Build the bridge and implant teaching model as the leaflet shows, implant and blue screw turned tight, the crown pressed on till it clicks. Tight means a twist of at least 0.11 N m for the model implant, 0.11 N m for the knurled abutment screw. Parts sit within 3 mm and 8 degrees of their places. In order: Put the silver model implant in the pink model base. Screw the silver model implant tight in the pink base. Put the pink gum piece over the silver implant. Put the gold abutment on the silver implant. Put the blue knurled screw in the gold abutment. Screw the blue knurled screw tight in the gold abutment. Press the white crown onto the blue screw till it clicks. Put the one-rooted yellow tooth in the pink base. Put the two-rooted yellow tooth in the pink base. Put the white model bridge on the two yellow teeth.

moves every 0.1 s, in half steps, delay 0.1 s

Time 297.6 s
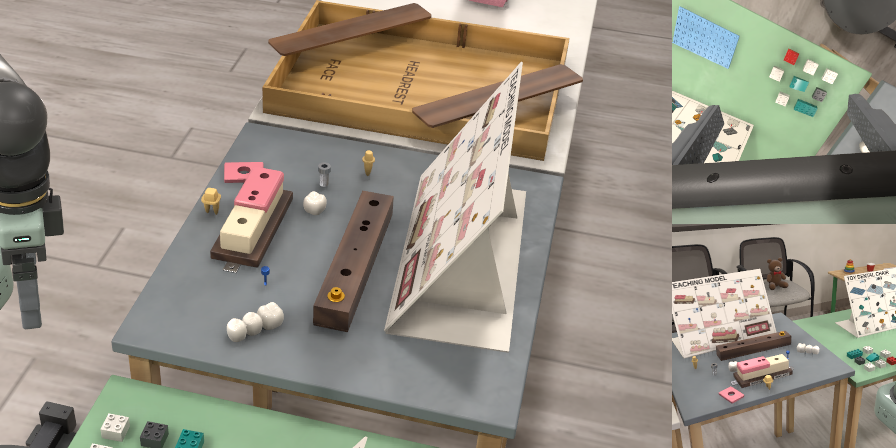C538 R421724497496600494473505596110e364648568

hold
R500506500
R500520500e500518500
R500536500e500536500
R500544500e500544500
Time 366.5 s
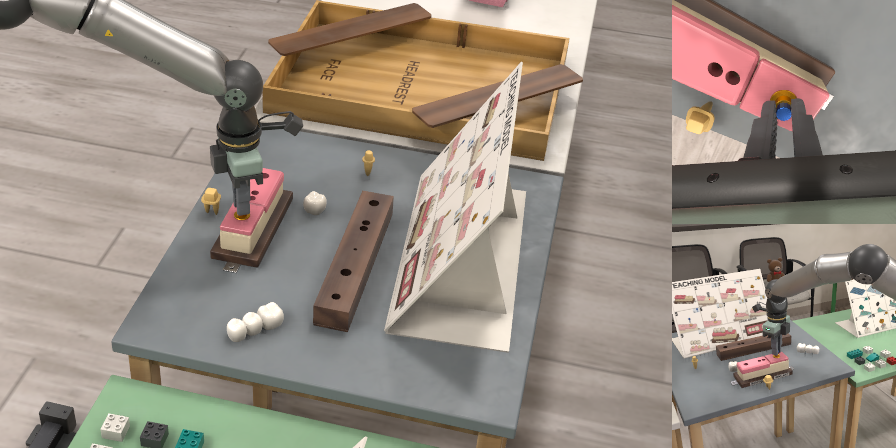C538 R473782616500600500531500405012e391685610

R500502500500498500510
R500502500500498500509
hold
hold
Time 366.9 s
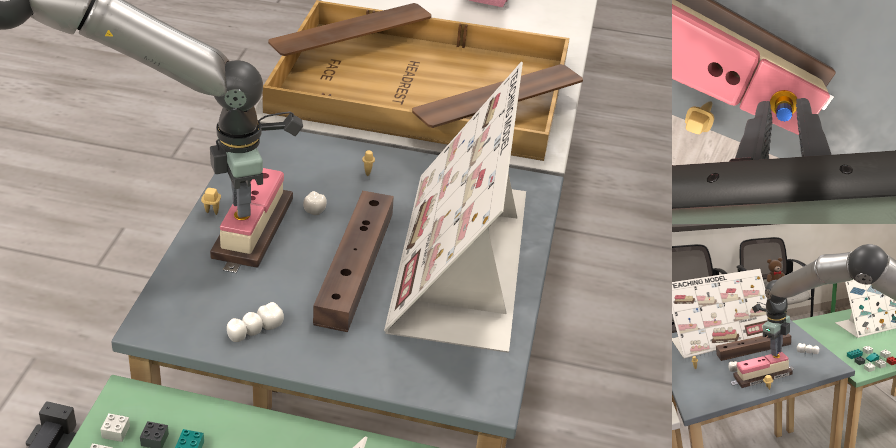C538 R473782616500600500532500405021e391685610

R500500500500494500500
R500500500500454500500
R500500500500412500500
R502498500500396500500
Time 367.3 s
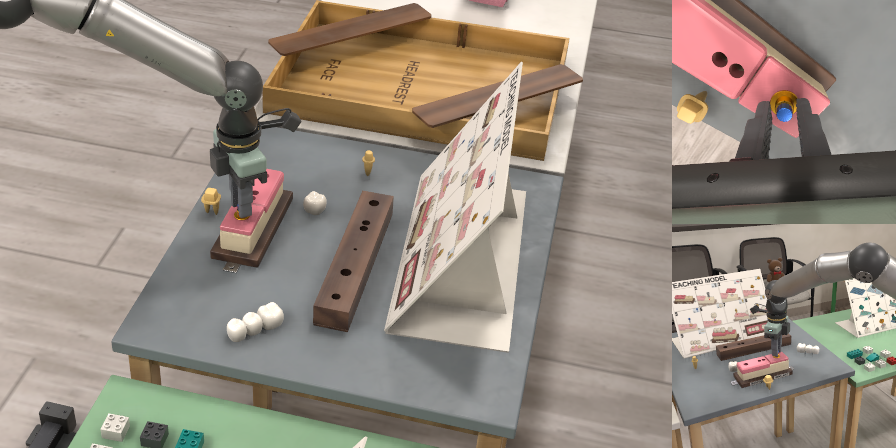C538 R473782616500600500562500421021e392683608

R500500500500394500500
R500500500500392500500
R500500500500392500500
R500498500500392500500
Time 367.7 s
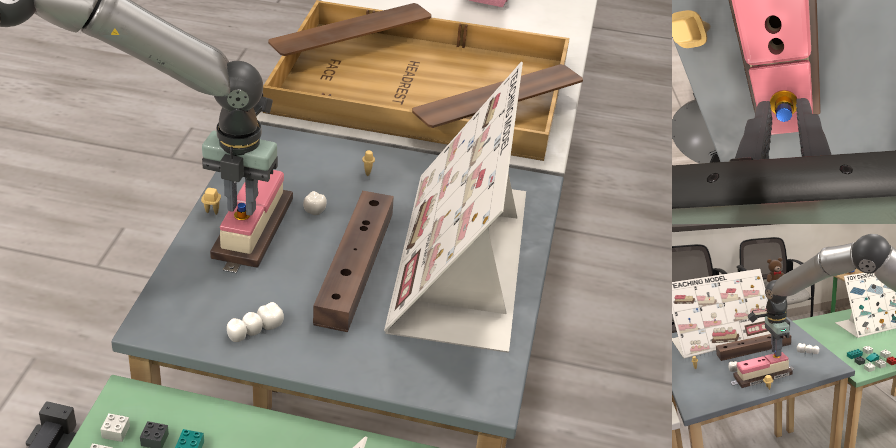C538 R473782616500600500600500491021e395679602

R500498500500392500500
R500500500500392500500
R500500500500390500500
R500500500500392500500
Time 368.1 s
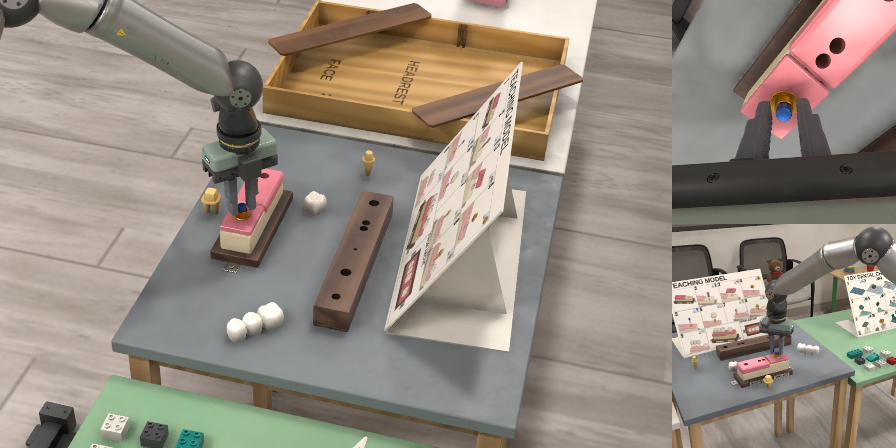C538 R473782616501600500573500568021e399676595

R500500500500392502500
R500500500500392502500
R500500500500392500500
R500500500500392500500
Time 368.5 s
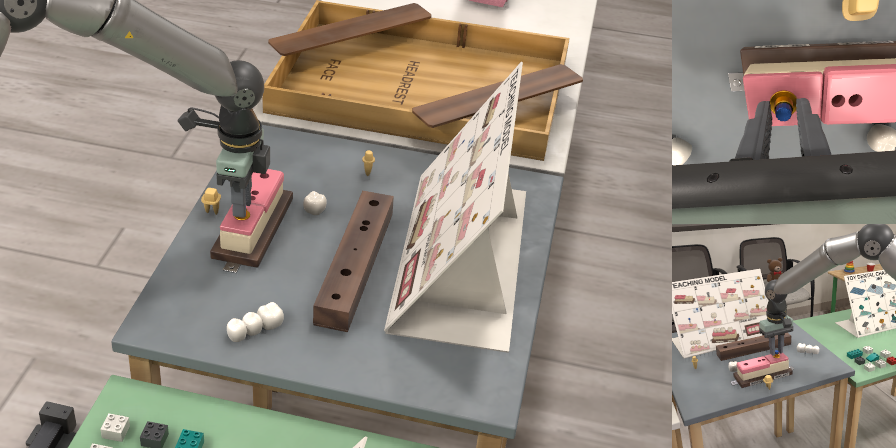C538 R473782616500600500500500600021e402674588

R500500500500392500500
R500500500502392500500
R500500498500392500500
R500500498500392500500
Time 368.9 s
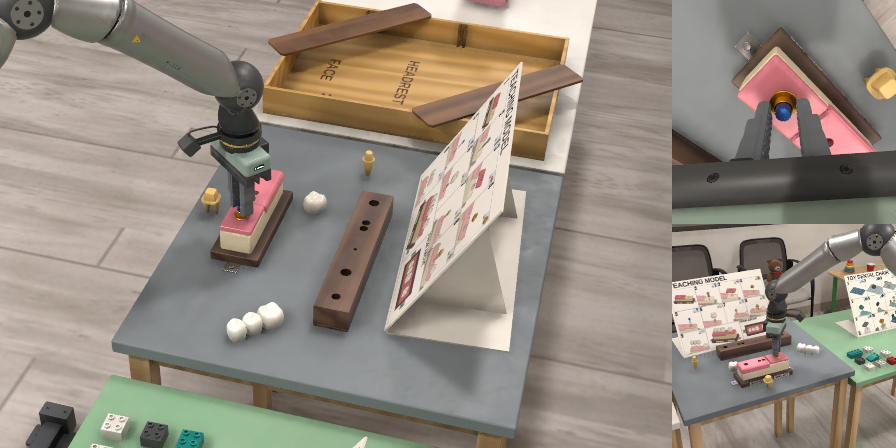C538 R473782616500600500426500568021e406673582

R500500500500392500500
R500500500500392500500e520504465
R500500500500392500500
R500500500500392500500
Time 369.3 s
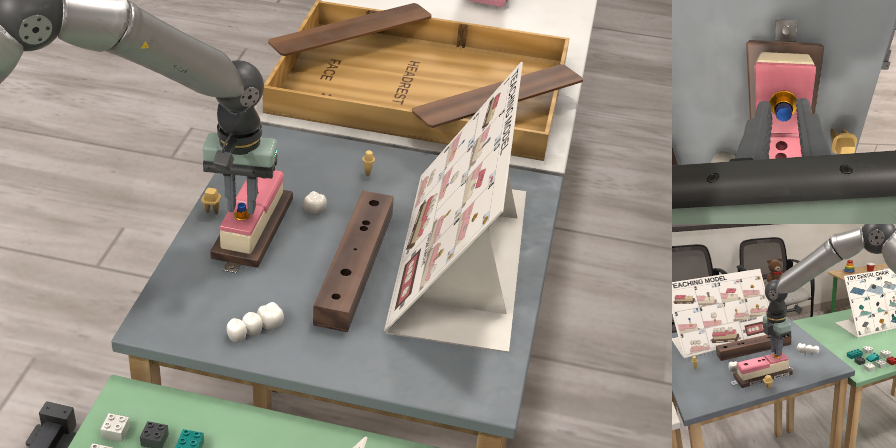C538 R473782616500600500400500492021e410674574

R500500500500392500500
R500500500500392500500
R500500500500392500500
R498502500500392500500
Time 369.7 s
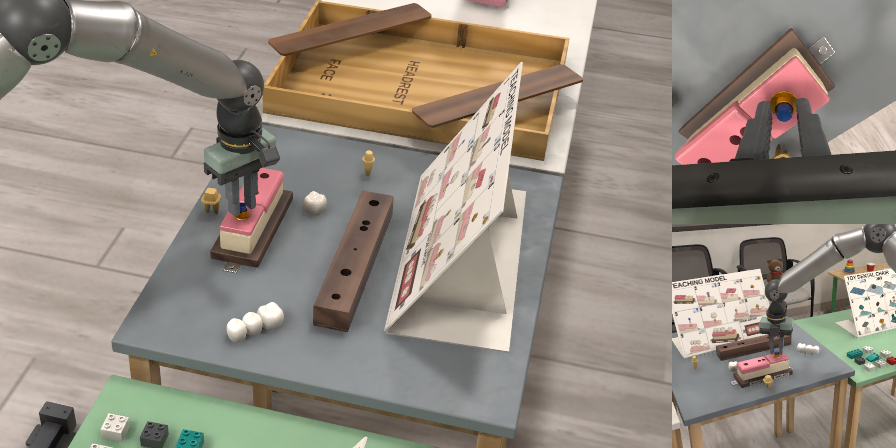C538 R473782616500600499439500421021e413675568

R500502500500392500500
R500500500500392500500
R500498500500394500500
R500500498500392502500
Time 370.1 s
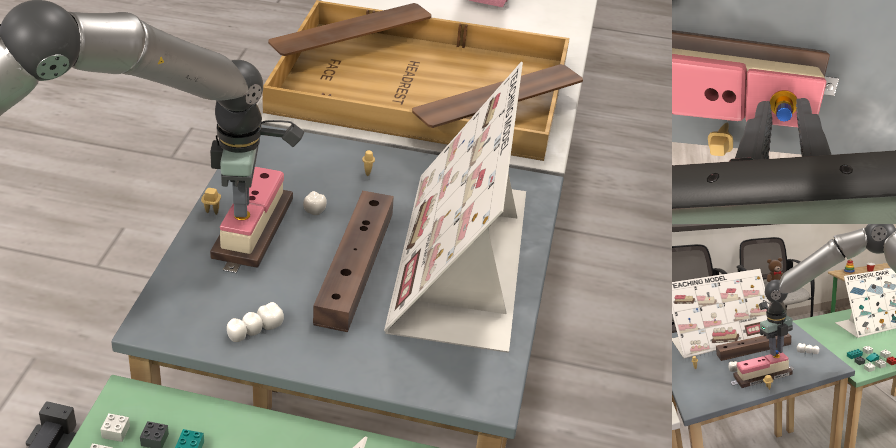C538 R473782616501600499516499401021e417677562

R500500500502400500500
R502500500502438500500
R500500500500478500500
hold
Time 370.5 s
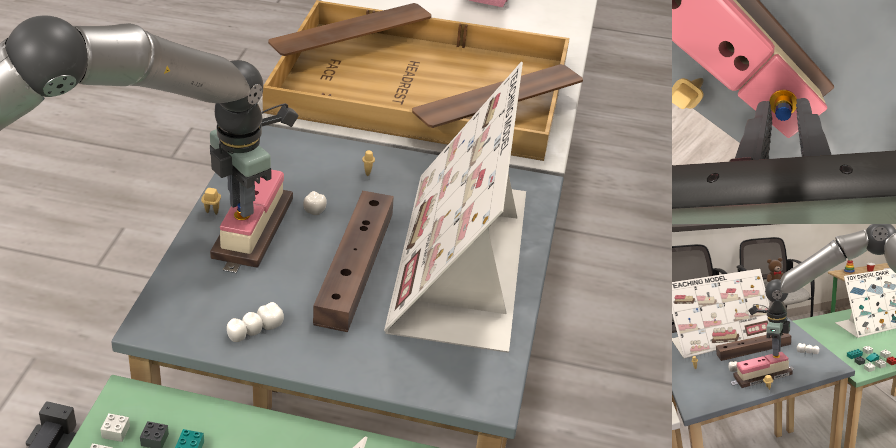C538 R473782616500600500561500421021e419679558

hold
R500500500500502500479
hold
hold
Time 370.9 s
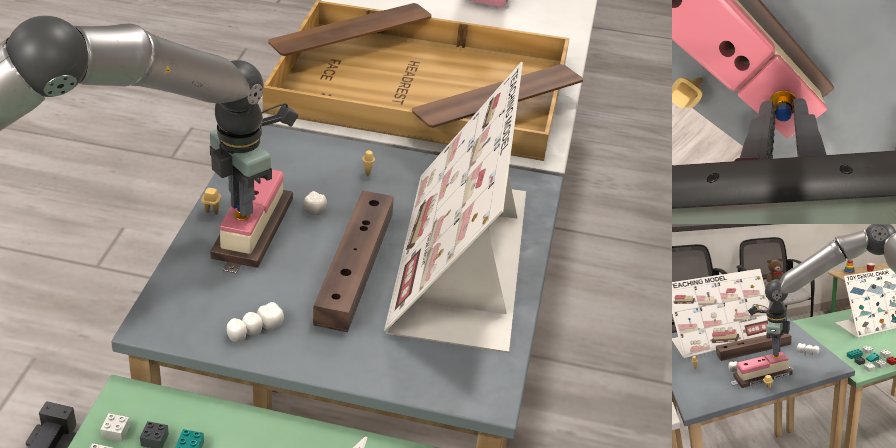C538 R473782616500600500560500420013e419679558

hold
R500500500500508500500
R500500500500546500500e498496506
R500500500500586500500
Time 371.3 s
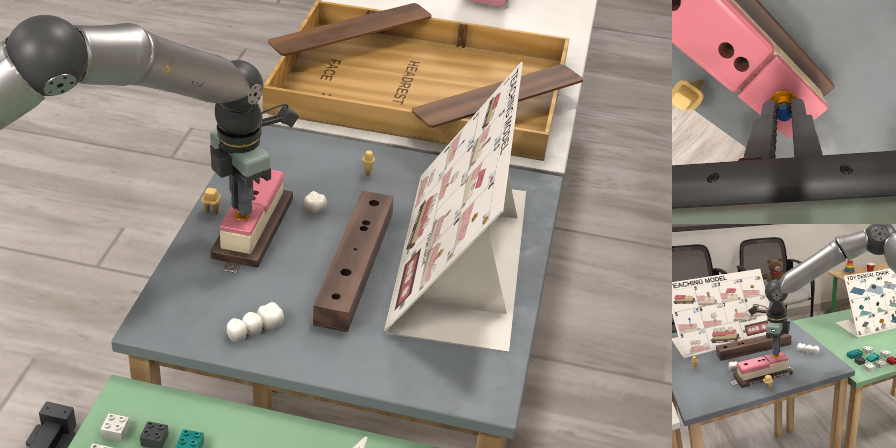C538 R473782616500600500548500412012e419679559

R500500500500604500500
R500500500500608500500
R500500500500608500500
R500502500500608500500
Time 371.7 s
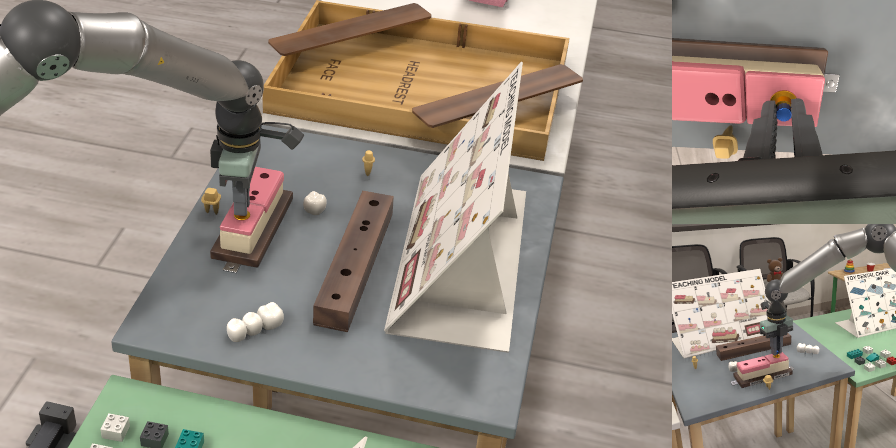C538 R473782616500600500469500405012e415676565

R500502500500608500500
R500502500498608500500
R500502500500608502500
R500502500500608500500
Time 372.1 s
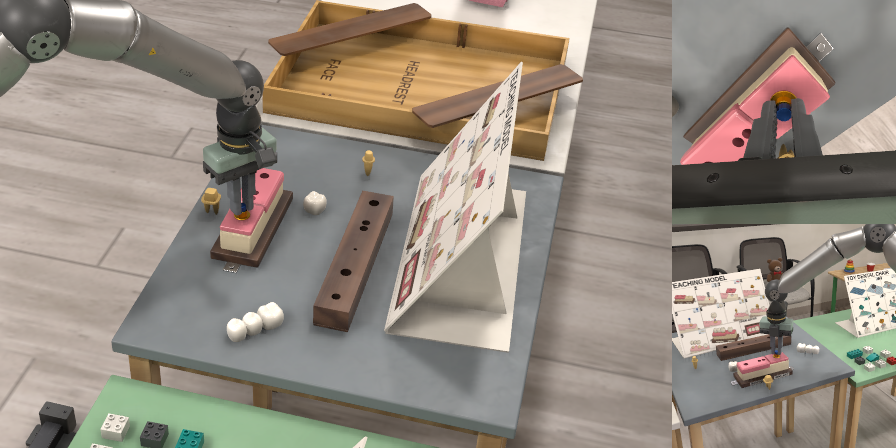C538 R473782616500600500409500458012e411674572

R500502500498608500500
R500502500498608502500
R500502500500608500500
R500502500500608500500
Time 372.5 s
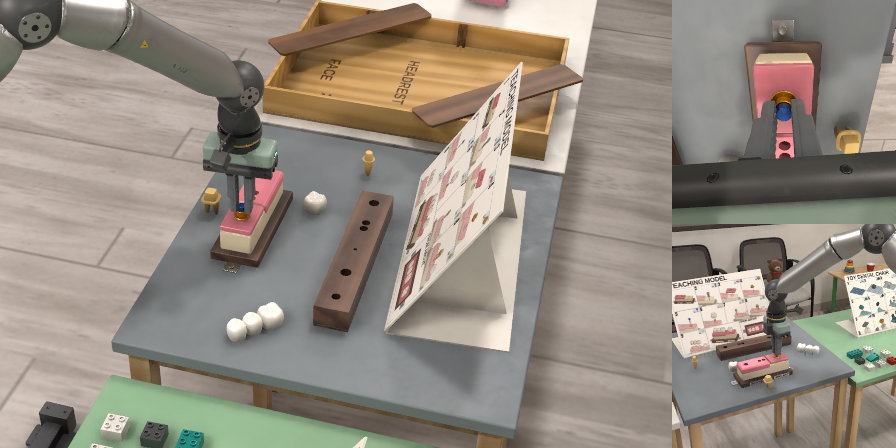C538 R473782616500600500408500538012e407673579

R500502500500608500500
R500502500500610500500
R500502500500610502500
R500502500500608502500e489506523
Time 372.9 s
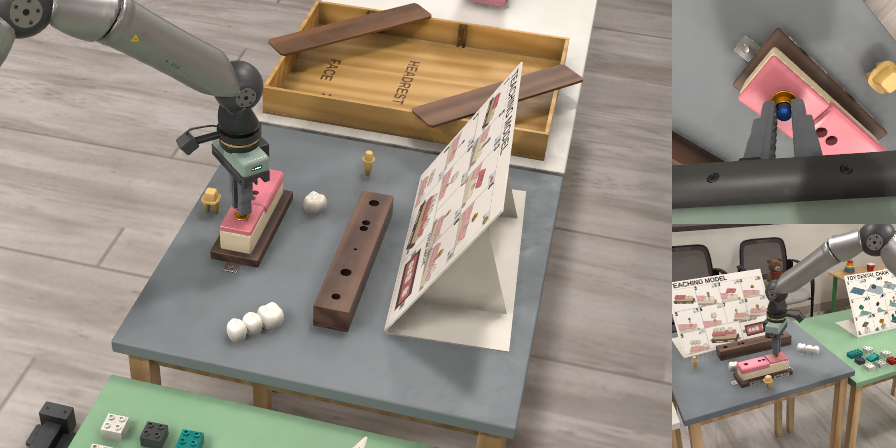C538 R473782616500600500466500594012e404674586

R500502500500608500500
R500502500500608500500
R500502500500608500500
R500502500500608500500
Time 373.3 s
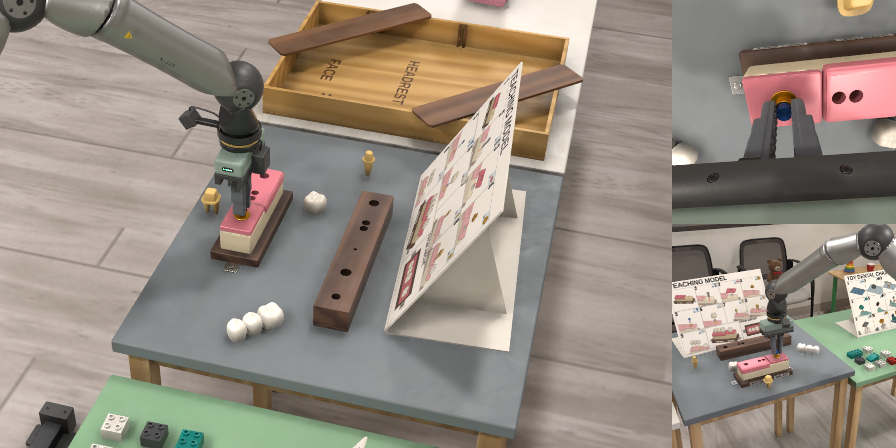C538 R473782616500600500546500589012e400675592

R500502500500608500500
R500504500500608500500
R500504500500608500500
R500504500500608500500
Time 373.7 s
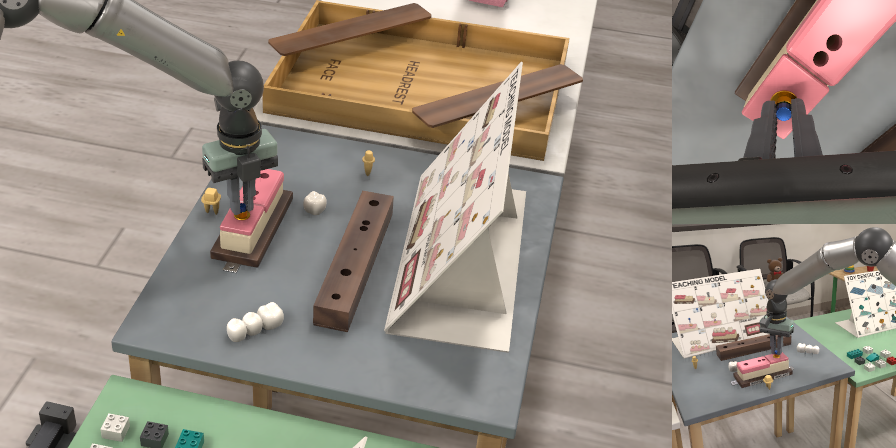C538 R473782616500600500596500527012e397677599

R500504500500608500500
R500504500500610500500
R500504500498610500500
R500504500498608500500
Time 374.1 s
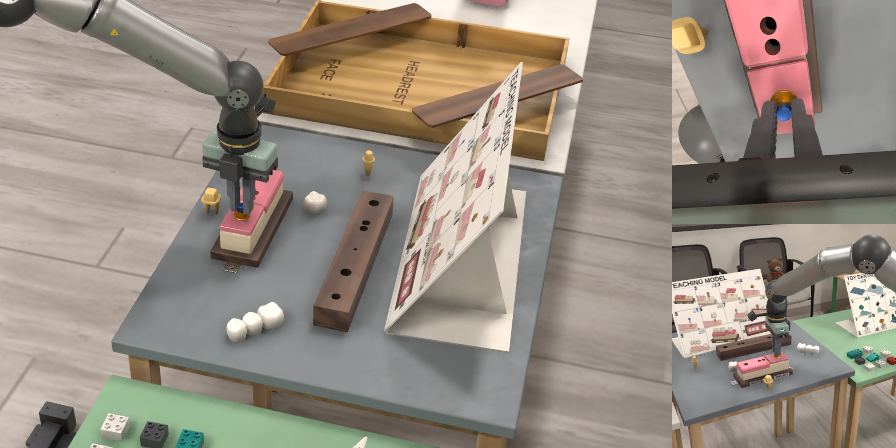C538 R473782616500600500585500447012e393681605

R500504500500608500500
R500504500500602500500
R500504500500564500500
hold
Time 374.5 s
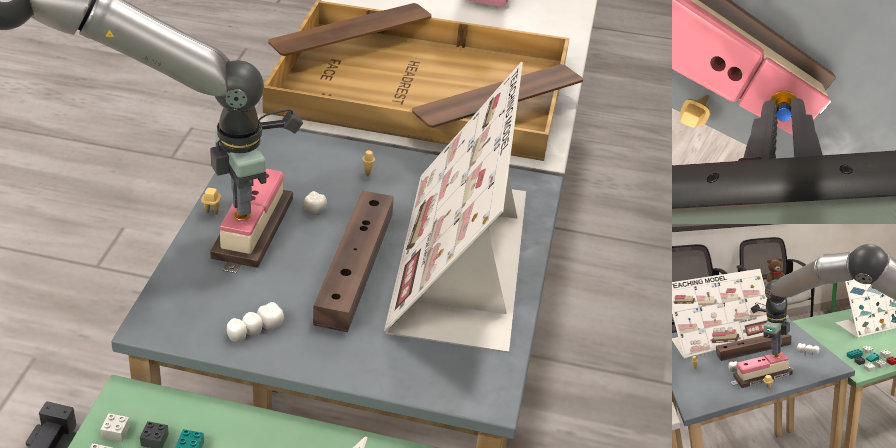C538 R473782616500600500533500405012e391685610

hold
R498504500
R498504500500500500512
hold
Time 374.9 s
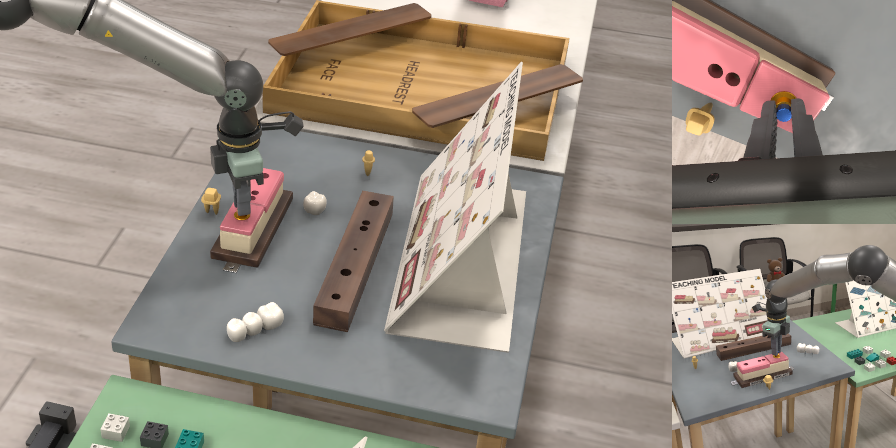C538 R473782616501600500531500405025e391685611

hold
hold
R502496500
R504478504500496500500
R510462508504492498500
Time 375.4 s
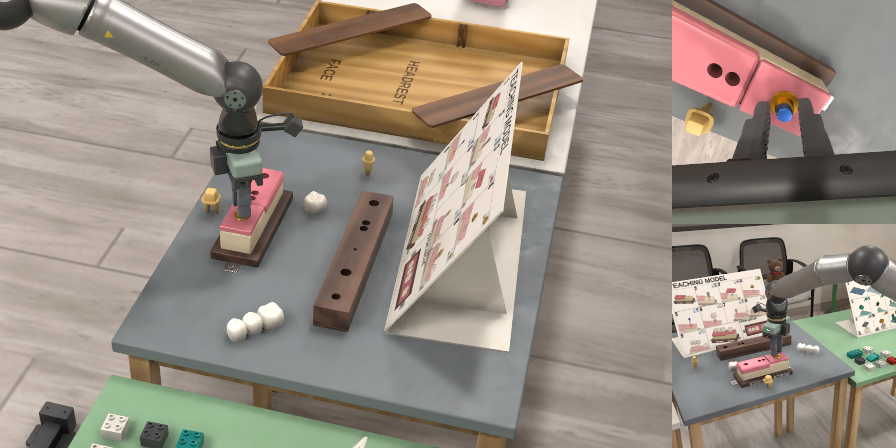C538 R473782616501600500531500405024e391685610

R523464521508484494500
R536474534512476491500
R542490540515474487500
R542500540517474487529
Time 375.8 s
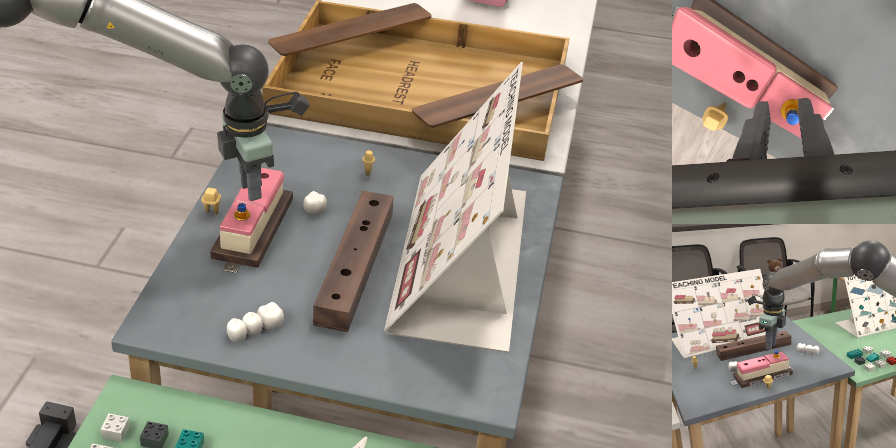C538 R479775622505600508545504411024e393683607

R542508540515472487500
R544512540515472485500
R542514540515472483500
R542516538515474483500
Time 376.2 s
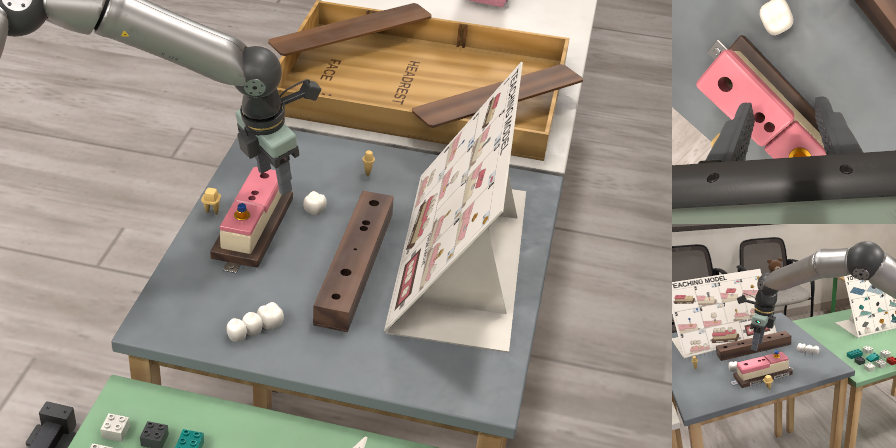C538 R488777631513597520563508423053e399686604

R542520538513474481500
R542524540511474481500
R542530540511476481500
R540540536511478481500
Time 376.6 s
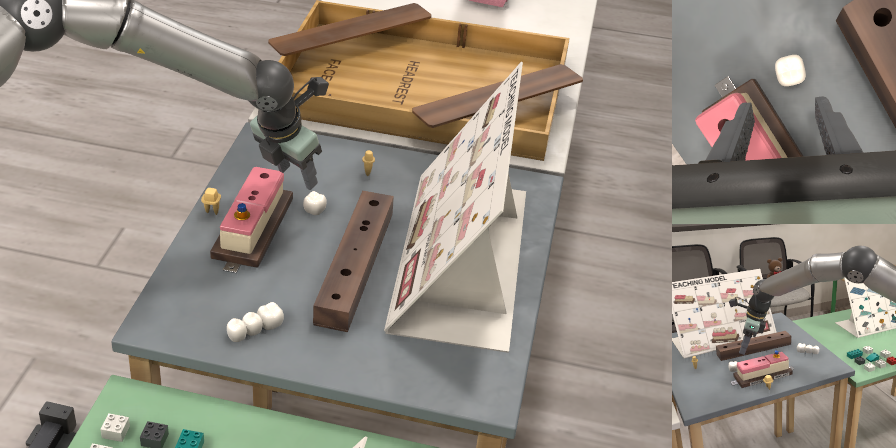C538 R498781639521592532578504437053e406692602

R529544525509484484500
R515544515506490492500
R506532506502496496500
R502516502
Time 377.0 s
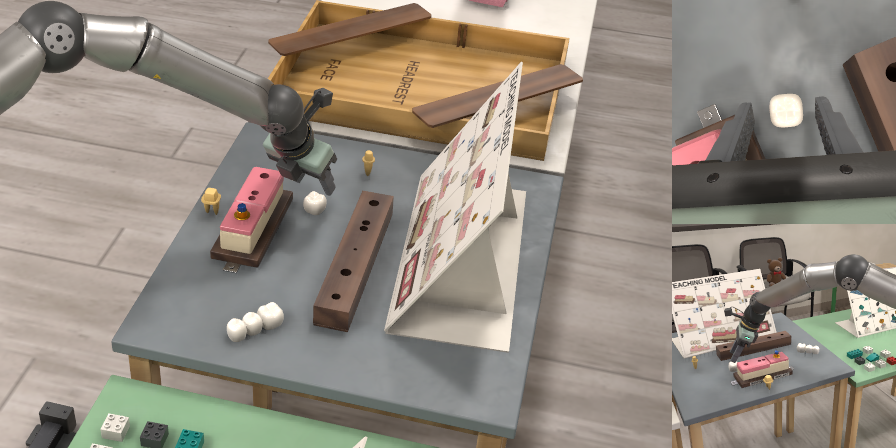C538 R503791644525588539584500446053e411698600

hold
hold
hold
R500518500
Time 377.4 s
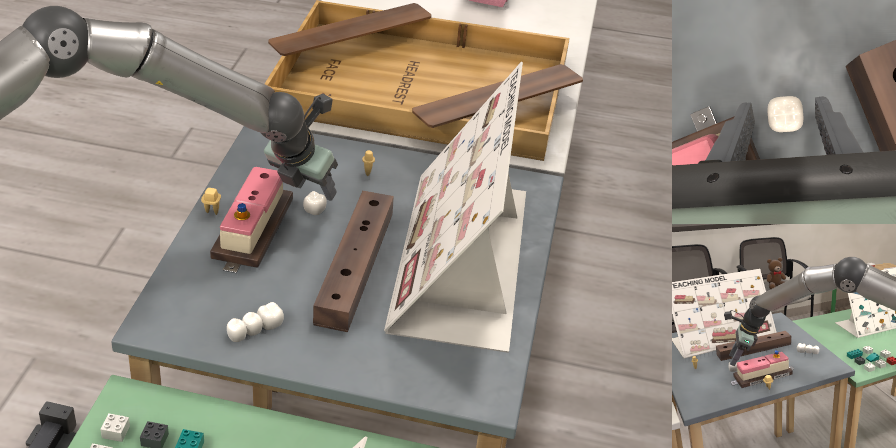C538 R503792644526588539584499446053e411698601

R500536498
R500540498
R500532500
R500520502
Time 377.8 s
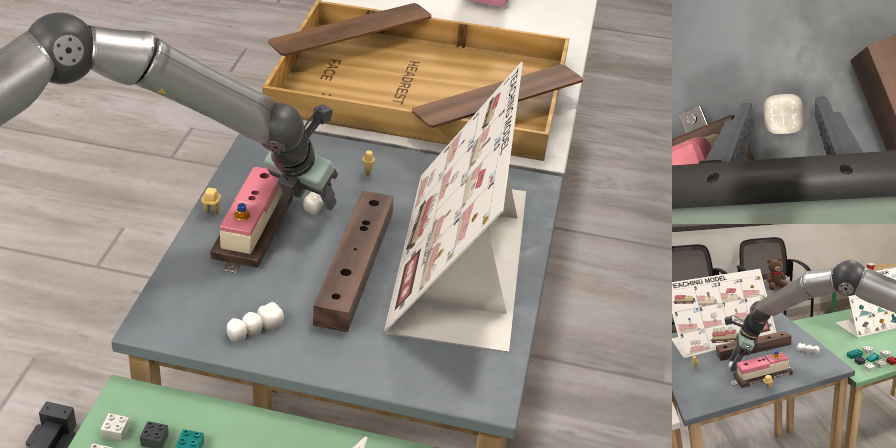C538 R503798644526588539584499446053e413702601

hold
hold
R500500500500500500460
R500500500500500500460
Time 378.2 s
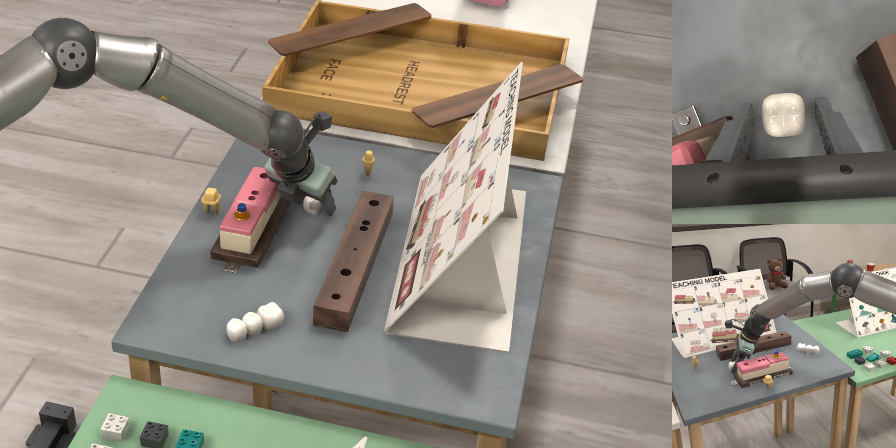C538 R503800644526588539584499446048e413703601

R500500500500500500466
hold
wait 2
R498476498
R496450496
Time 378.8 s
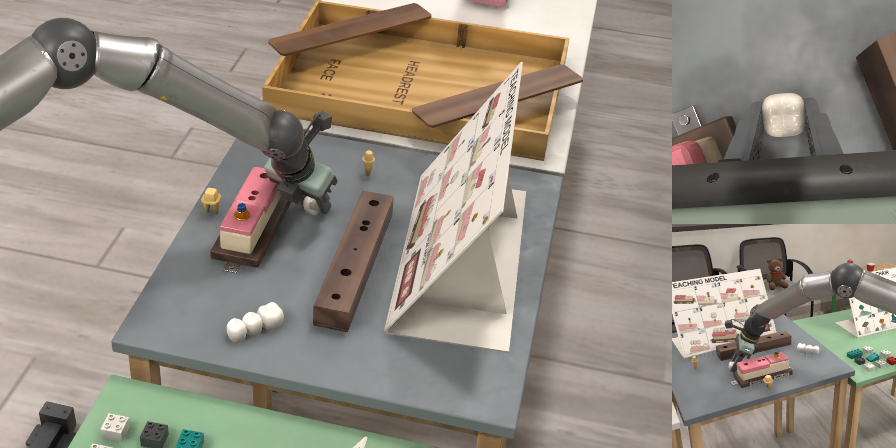C538 R503800644526588539584500446033e412701601

R485428487500496500500
R471420475500490502500
R458424460500486502500
R445438449500484500500
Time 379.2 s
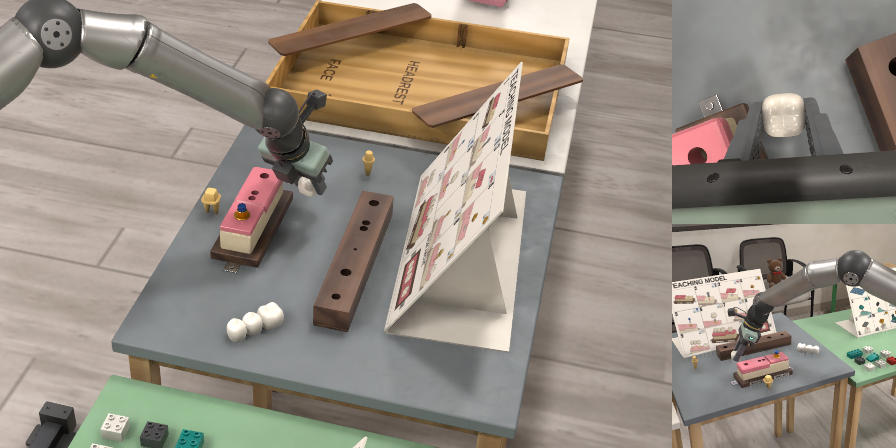C538 R499784640524588541587500450033e407687596

R435454441500480500500
R429464434500478502500
R427476434500478502500
R429484434498480500500
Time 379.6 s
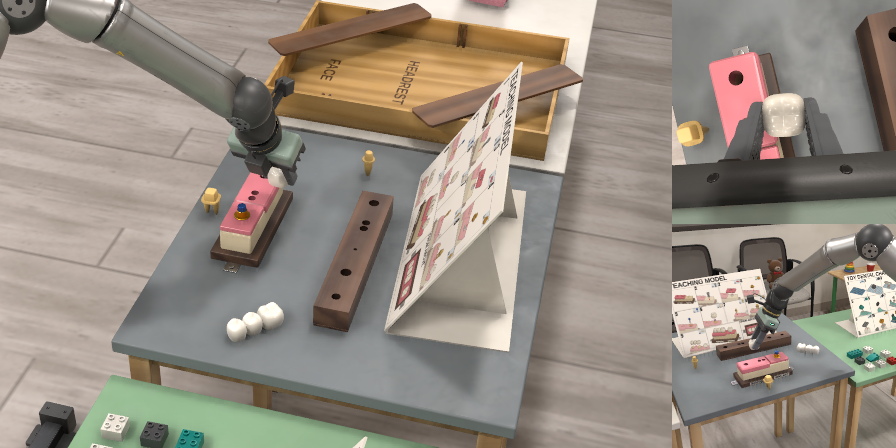C538 R484774627518588544593499463033e399670586

R445502449498482500500
R462518464500488502500
R481520481500494502500
R494512494
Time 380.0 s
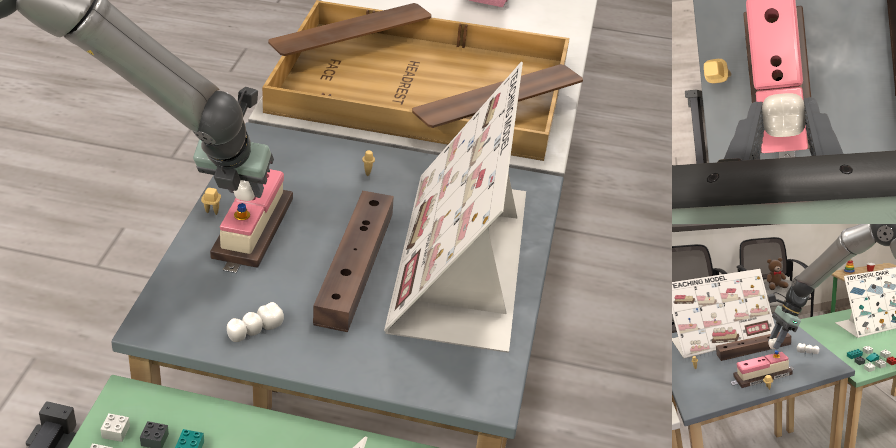C538 R473775617513588545596499474033e397665581

hold
hold
hold
R498508500
